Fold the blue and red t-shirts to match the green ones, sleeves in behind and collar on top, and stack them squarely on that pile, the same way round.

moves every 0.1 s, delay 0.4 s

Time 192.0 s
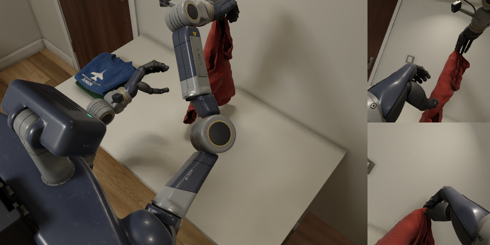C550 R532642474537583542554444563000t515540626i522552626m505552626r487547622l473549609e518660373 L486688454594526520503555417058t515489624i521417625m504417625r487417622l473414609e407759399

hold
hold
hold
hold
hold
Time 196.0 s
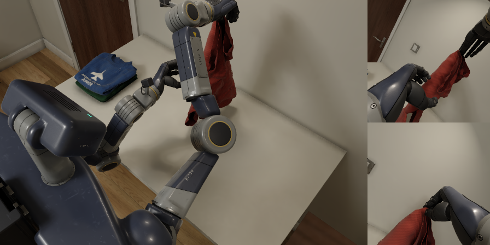C550 R532642474537583542554444563000t515540626i522552626m505552626r487547622l473549609e518660373 L507680452594522526520524405052t515486624i521420625m504420625r487419622l473417609e432748419

L501499498499500500500
hold
hold
L501500499t500496500i500504500m500504500r500504500l500504500
L504501500t500495500i500505500m500505500r500505500l500505500
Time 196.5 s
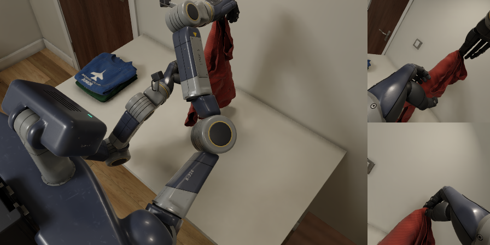C550 R532642473537583542554444563000t515540626i522552626m505552626r487547622l473549609e518660373 L513678451594520528525514404052t515486624i521420625m504420625r487419622l473417609e440743420

L506502500t500495500i500505500m500505500r500505500l500505500
L507502500t500499500i500501500m500501500r500504500l500504500
L508502500t500493499i500503500m500502500r500503500
L508502500t500498500m500502500
L508502500t500493499i500504500
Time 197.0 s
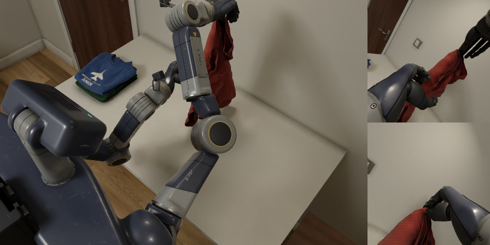C550 R532642473537583542554444563000t515540626i522552626m505552626r487547622l473549609e518660373 L514679451594521527525513404046t515484625i521423625m504423625r487422622l473421609e440743420

L508502501t500501500i501500500
L508501501i501500500
L508501501i500499500
L508501501
L507502501
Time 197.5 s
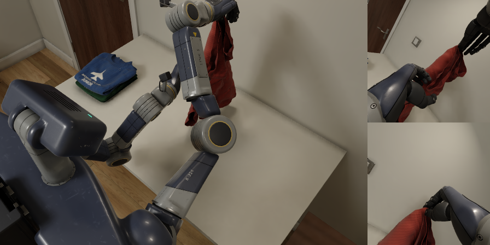C550 R532642473537583542554444563000t515540626i522552626m505552626r487547622l473549609e518660373 L518680452594521527525513404037t515478624i521427625m504426625r487426622l473424609e441743419

L506501500
L504500500
L502500500
hold
hold
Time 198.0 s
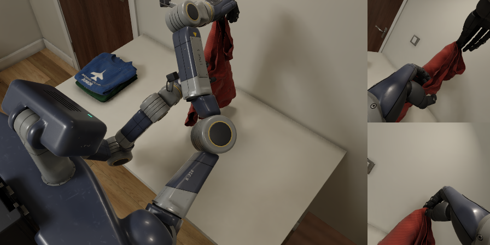C550 R532642473537583542554444563000t515540626i522552626m505552626r487547622l473549609e518660373 L523681454594521527525513404038t515479624i521427625m504427625r487426622l473424609e442742419

hold
Lt500496500i500504500m500505500r500505500l500505500
hold
Lt500496500i500504500m500505500r500505500l500505500
Lt500497500i500504500m500505500r500505500l500505500
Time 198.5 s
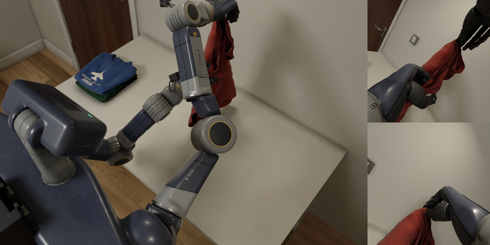C550 R532642473537583542554444563000t515540626i522552626m505552626r487547622l473549609e518660373 L524682454594521527525513404038t515479624i521427625m504427625r487426622l473424609e442742419

Lt500497500i500504500m500505500r500505500l500505500
Lt500497500i500504500m500505500r500505500l500505500
Lt500497500i500504500m500505500r500505500l500505500
Lt500497500i500504500m500505500r500505500l500505500
Lt500496500i500505500m500505500r500505500l500505500
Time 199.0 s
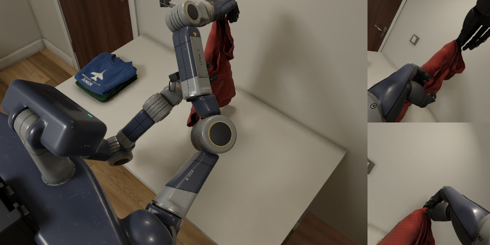C550 R532642473537583542554444563000t515540626i522552626m505552626r487547622l473549609e518660373 L524682454594521527525513404028t515475624i521432625m504433625r487432622l472430609e442742419

Lt500496500i500505500m500505500r500505500l500505500
Lt500496500i500505500m500505500r500505500l500505500
Lt500496500i500505500m500506500r500505500l500505500
Lt500496500i500505500m500506500r500506500l500506500
Lt500496500i500505500m500506500r500506500l500506500
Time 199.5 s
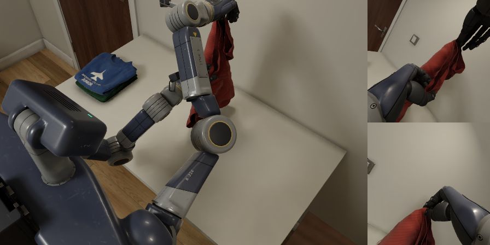C550 R532642473537583542554444563000t515540626i522552626m505552626r487547622l473549609e518660373 L524682454594521527525513404016t515471624i521438625m504441626r487440622l472439609e442742419

Lt500496500i500505500m500506500r500506500l501506500
Lt500496500i500506499
Lt500495500i500506499
Lt500494500i500506499m500502499
hold
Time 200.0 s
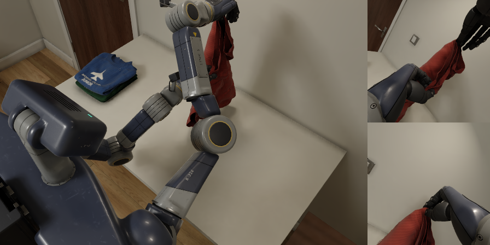C550 R532642473537583542554444563000t515540626i522552626m505552626r487547622l473549609e518660373 L524682454594521527525513404002t515465624i521446626m504449626r487449622l472447609e442742419

Lt501486495i499507497m501505497
Lt503473489i498514494m501508495
Lt505462480i497521490m501512493
hold
hold
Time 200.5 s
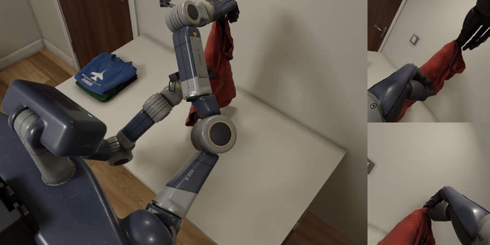C550 R532642473537583542554444563000t515540626i522552626m505552626r487547622l473549609e518660373 L524682454594521527525513404000t515463626i522449626m504451626r487453622l473451609e442742419

hold
hold
hold
hold
hold
hold
L500499499
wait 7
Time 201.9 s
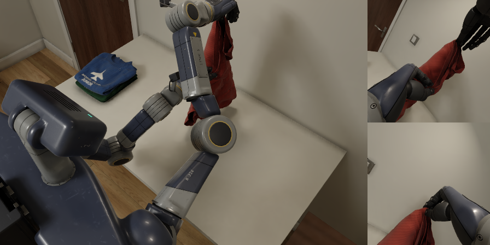C550 R532642473537583542554444563000t515540626i522552626m505552626r487547622l473549609e518660373 L524682454594521527525513404000t515462625i522450626m507451626r487453622l473451609e442742419

R500500498 L496498501502501501500
R501501497 L493496503505502503500
R502502496 L492496504506502504500
R502502495500499500500 L491495504506503504500
R502502494500498500500 L490494505507503505500
R503503494 L489493506508503506500e489499511
R503503494500499500500 L489492506509504506500e488498513
R503504494500498500500e510503494 L488491507510505506500
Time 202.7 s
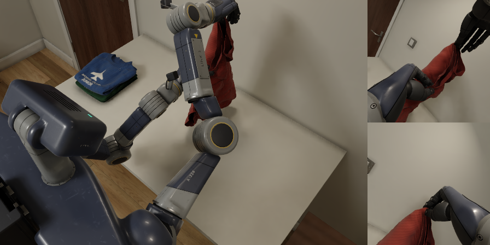C550 R532643473537583543554444563000t515540626i522552626m505552626r487547622l473549609e519661372 L522681456594523526521521405000t515462625i522450626m507451626r487453622l473451609e440742421

R503504494501498500500 L488491507511505507500
R504504493501499500500 L489489507511505508500
R503504493500498500500 L490489507511505508500
R503504493500498500500 L490489508511505508500
R503503493500498500500 L490489507511505508500
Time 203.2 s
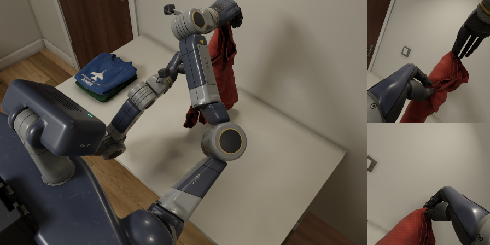C550 R534646470535583544551444565000t515540626i522552626m505552626r487547622l473549609e524663370 L516677460593530523510539408000t515462625i522450626m507451626r487453622l473451609e435742426

R503503493500498500500 L491487506511505507500
R503504493501498500500 L493487505510506508500
R502504493501498500500 L494488505510506509500
R503504493500498500500 L495487506509506509500
R502504494500498499500 L496486506508507509500
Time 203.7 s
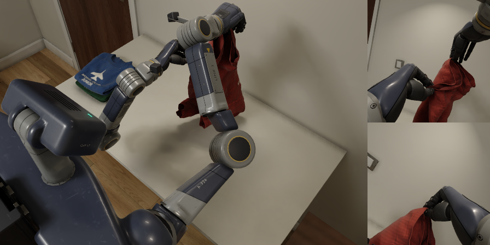C550 R536648467534582546549443566000t515540626i522552626m505552626r487547622l473549609e529666366 L510671465589539522494558419000t515461625i522450626m507451626r487453622l473451609e429738434

R502503494501498499500 L496486506507508509500
R502503493501498500500 L496486506507508510500
R503504493501498500500 L497484506507508510500e490472520
R502504493501498500500 L498484506507507510500
R502503493501498500500 L499484506507507510500
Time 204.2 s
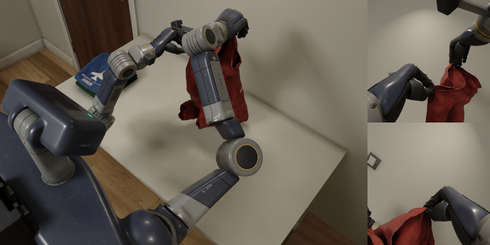C550 R538651465533581548546442567000t515540626i522552626m505552626r487547622l473549609e534670363 L508665468584551519474568432000t515461625i522450626m507451626r487453622l473451609e424729445

R502503493500497499500 L499483506508508509500
R501504493500497499500 L500483506508508509500
R502503493501498500500 L501483506507507510500
R502503493501498500500 L502483506507507509500
R501503493501498500500 L502484505507507508500
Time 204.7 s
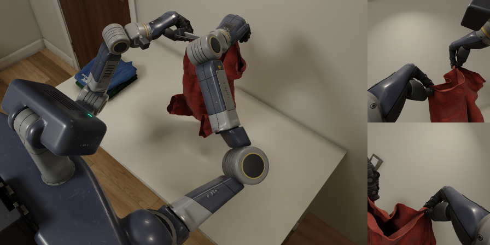C550 R539653462531580550543441568000t515540626i522552626m505552626r487547622l473549609e538673360 L506657473575564515451570447000t515461625i522450626m507450627r487453622l473451609e419714455

R501503494 L502485504506506508500
R501502495500498500500 L503486503506505507500
R501502495500498499500 L503487503505505506500
R500501495e504501494 L503489503504504506500
R500501496501499500500 L503490502504503505500
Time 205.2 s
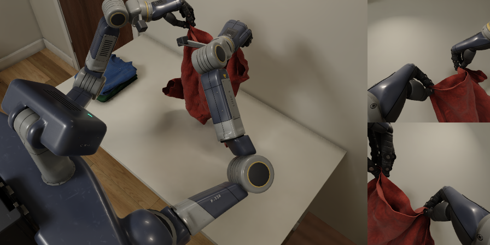C550 R540655459530580553539439569000t515540626i522552626m505552626r487547622l473549609e541677356 L507649477565574514433565465000t515461625i522450626m507450627r487453622l473451609e419699460

R500501497 L502491501504503504500
hold
R499499498 L500498499
L499499499500500500500
hold
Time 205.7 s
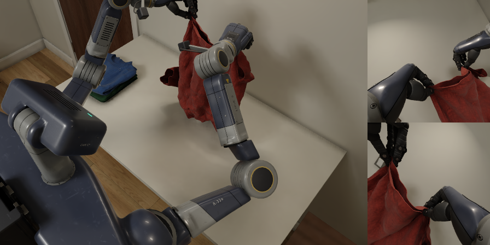C550 R540657458529579554537439570000t515540626i522552626m505552626r487547622l473549609e543678353 L508643479558580516423560476000t515461625i522450626m507450627r487453622l473451609e422686461

L500499498
R500499498
hold
L500499498
hold
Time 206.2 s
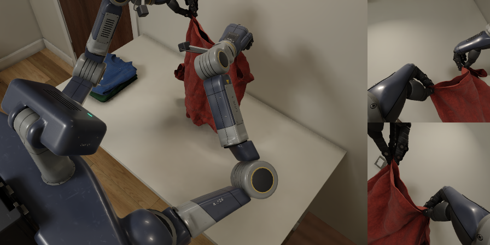C550 R540657457529579554537439570000t515540626i522552626m505552626r487547622l473549609e543679353 L508643480557581516422559477000t515461625i522450626m507450627r487453622l473451609e422684461

hold
hold
hold
hold
hold
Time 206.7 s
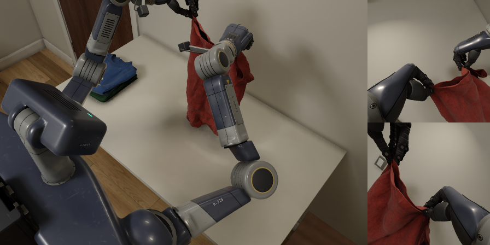C550 R540657457529579554537439570000t515540626i522552626m505552626r487547622l473549609e543679353 L509643479557581516422559477000t515461625i522450626m507450627r487453622l473451609e423684460

hold
hold
hold
hold
hold
